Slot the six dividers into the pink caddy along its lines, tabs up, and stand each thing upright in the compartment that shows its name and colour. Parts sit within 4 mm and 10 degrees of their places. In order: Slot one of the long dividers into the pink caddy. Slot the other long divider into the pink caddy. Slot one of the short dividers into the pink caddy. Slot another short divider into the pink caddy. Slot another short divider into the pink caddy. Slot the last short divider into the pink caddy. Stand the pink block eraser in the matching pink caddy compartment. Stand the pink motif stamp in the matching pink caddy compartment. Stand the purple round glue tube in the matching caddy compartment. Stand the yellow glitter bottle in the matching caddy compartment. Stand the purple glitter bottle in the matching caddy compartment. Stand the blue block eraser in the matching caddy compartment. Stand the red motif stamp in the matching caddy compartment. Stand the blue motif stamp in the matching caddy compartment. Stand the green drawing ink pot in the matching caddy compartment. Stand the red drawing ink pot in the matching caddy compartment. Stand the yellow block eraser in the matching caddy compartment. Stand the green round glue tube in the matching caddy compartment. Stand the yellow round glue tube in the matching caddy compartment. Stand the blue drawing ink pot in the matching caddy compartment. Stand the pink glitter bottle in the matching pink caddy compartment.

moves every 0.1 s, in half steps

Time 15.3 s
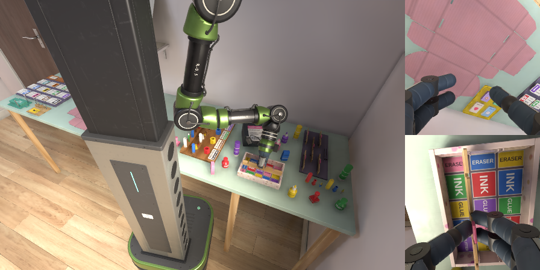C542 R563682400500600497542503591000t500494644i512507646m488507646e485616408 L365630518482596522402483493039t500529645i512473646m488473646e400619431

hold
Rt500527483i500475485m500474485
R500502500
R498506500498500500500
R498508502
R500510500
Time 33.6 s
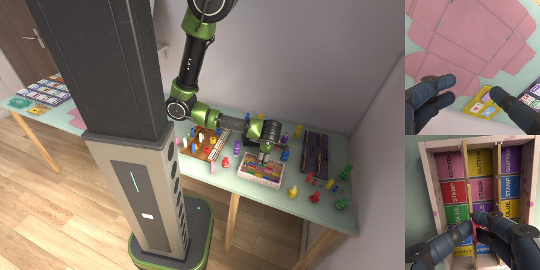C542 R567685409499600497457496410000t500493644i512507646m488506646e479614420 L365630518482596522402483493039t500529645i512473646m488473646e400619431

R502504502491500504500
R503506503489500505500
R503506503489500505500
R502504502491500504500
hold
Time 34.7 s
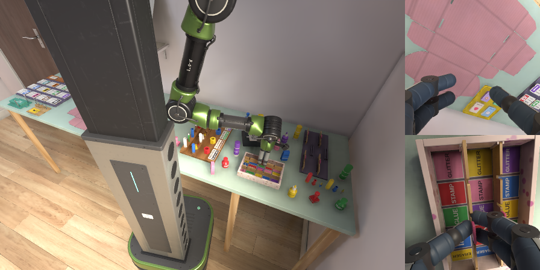C542 R567687410495599488458487410000t500493644i512506646m488506646e479614416 L365630518482596522402483493039t500529645i512473646m488473646e400619431

R500508500
R502508498
R500510498
R500510498
R500510498
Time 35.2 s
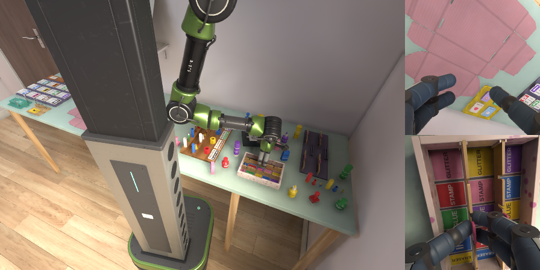C542 R567689409494599486458485411000t500493644i512506646m488506646e480614415 L365630518482596522402483493039t500529645i512473646m488473646e400619431

R500510500
R500508500
R500508500
hold
hold
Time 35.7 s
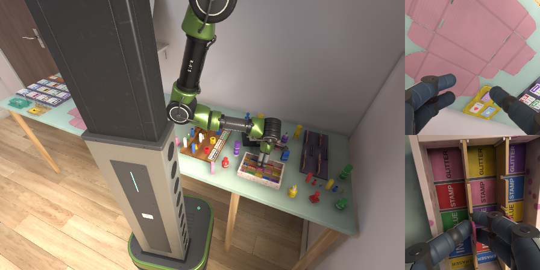C542 R567690410494599486458485411000t500493644i512506646m488506646e480615415 L365630518482596522402483493039t500529645i512473646m488473646e400619431

hold
R500500498
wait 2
Rt500514494i500486493m500486493
Rt500501500i500499500m500499500
Rt500499500i500501500m500501500
Rt500498500i500503500m500503500
Rt500497499i500503499m500503499
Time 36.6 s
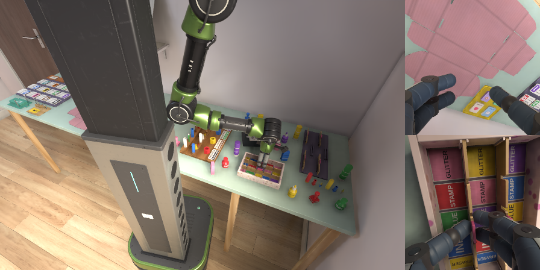C542 R567690410494599486458485411001t500491645i512509646m488509646e480615415 L365630518482596522402483493039t500529645i512473646m488473646e400619431

Rt500497499i500503499m500503499
hold
Rt500497501i500503501m500503501
Ri500503501m500503501
Rt500497501
Rt500498501
hold
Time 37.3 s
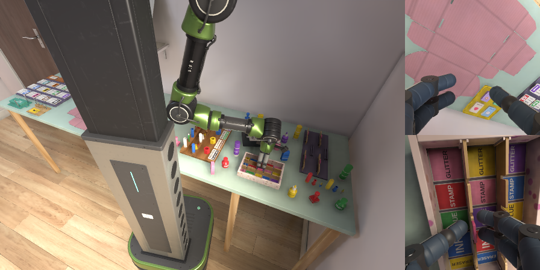C542 R567690410494599486458485411012t500485646i512514646m488514646e480615415 L365630518482596522402483493039t500529645i512473646m488473646e400619431

Rm500501500
hold
R500496498
R500476498
R502454498500496500500
R508446500500482500500
R515452501500464500500
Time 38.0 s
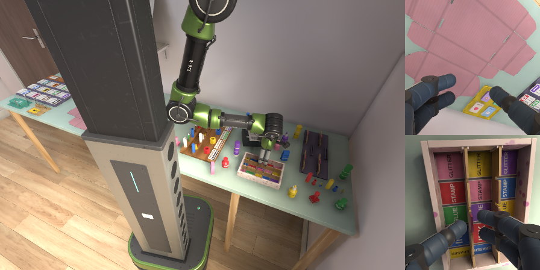C542 R568684410495599486463485408012t500485646i512514646m488514646e480614415 L365630518482596522402483493039t500529645i512473646m488473646e400619431

R523466503500440500500
R530476504500424500500
R533482503500412500500
R536486504500408500500
R550490503498410492500
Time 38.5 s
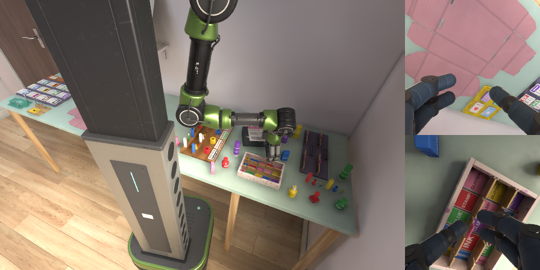C542 R574679410504599485518484403012t500485646i512514646m488514646e489617413 L365630518482596522402483493039t500529645i512473646m488473646e400619431

R568492503498412484500
R586494501494414475500
R597494503491416467500
R599494504488416466500
R595494505485414469500
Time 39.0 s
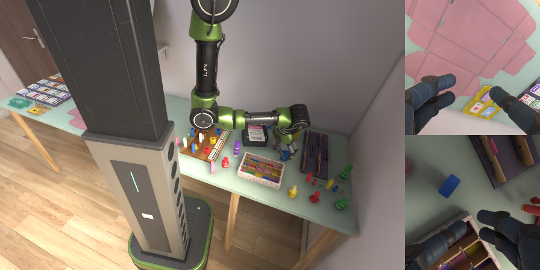C542 R593678411532594489567470432012t500485646i512514646m488514646e500619411 L365630518482596522402483493039t500529645i512473646m488473646e400619431

R588492507482412473500
R579492507479412478500
R570492509476412483500
R561494509472414486500
R549494509470414493500
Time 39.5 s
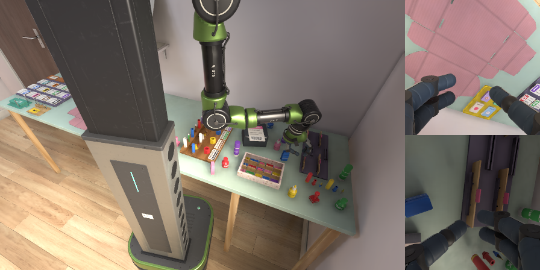C542 R609677413548588500587452489012t500485646i512514646m488514646e511619410 L365630518482596522402483493039t500529645i512473646m488473646e400619431

R541494507469414497500
R528494506469416501500
R518496506473420506500
R509498504475430508500
R503498503478438511500
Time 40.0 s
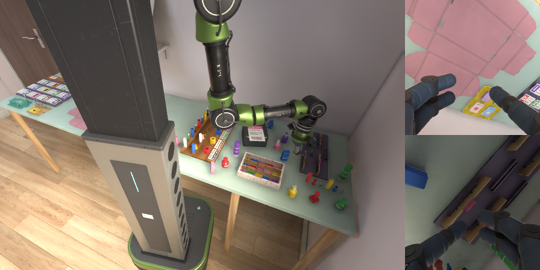C542 R614676415544589508579457543012t500485646i512514646m488514646e518618411 L365630518482596522402483493039t500529645i512473646m488473646e400619431

R492498502479436515500
R486496501478428519500
R475496499479420525500
R467498497480418531500
R460498497486420536500
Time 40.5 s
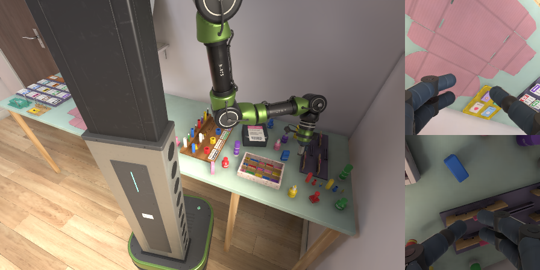C542 R610676415521597513546478586012t500485646i512514646m488514646e521618412 L365630518482596522402483493039t500529645i512473646m488473646e400619431

R460496497488424536500
R475496498492432527500
R493496497495440515500
R510498500497436507500
R523500503498426502500
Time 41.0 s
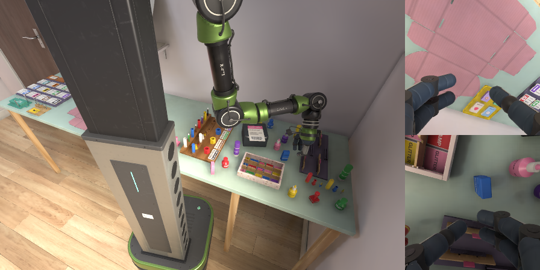C542 R607676415500599513502487599012t500485646i512514646m488514646e522618413 L365630518482596522402483493039t500529645i512473646m488473646e400619431

R531502503500416500500
R536504504500410498500
R536506504500408498500
R534508505500408498500
R535512502500408498500
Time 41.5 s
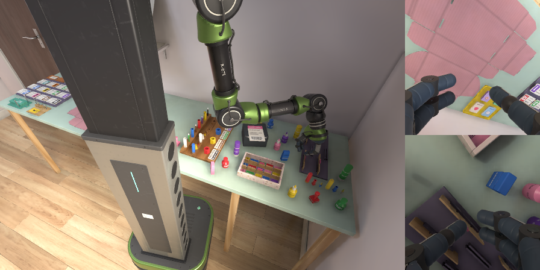C542 R614677417492599510441487580012t500485646i512514646m488514646e523618413 L365630518482596522402483493039t500529645i512473646m488473646e400619431

R533518503499410496500
R531530503499420496500
R525538502499434496500
R516532500500458498500
hold
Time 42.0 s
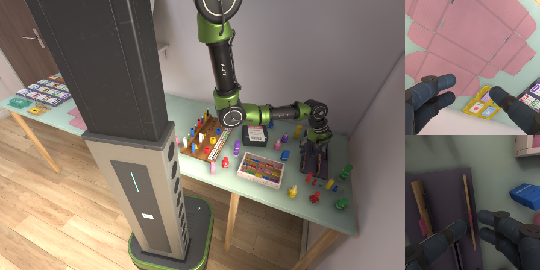C542 R620684417490599505411489543012t500485646i512514646m488514646e524618412 L365630518482596522402483493039t500529645i512473646m488473646e400619431

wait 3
R498498498
hold
R498498498
R496498499500498500500
hold
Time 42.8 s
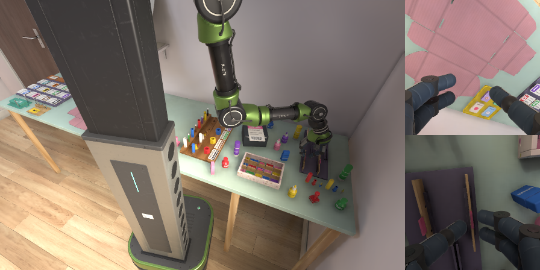C542 R620684417490599505410489542012t500485646i512514646m488514646e524618412 L365630518482596522402483493039t500529645i512473646m488473646e400619431

hold
hold
R498510498
R500524498
R500532498
R500530498
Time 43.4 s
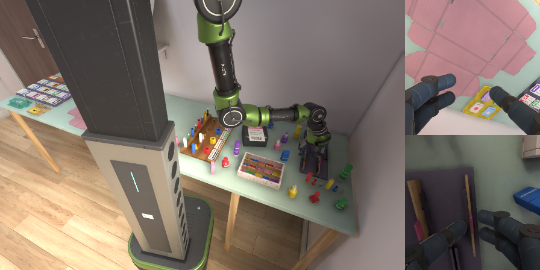C542 R620687417490599505410489541012t500485646i512514646m488514646e525617412 L365630518482596522402483493039t500529645i512473646m488473646e400619431

R498518498
R498508498
R498502498
Rt500504500i500496500m500496500
Rt500505500
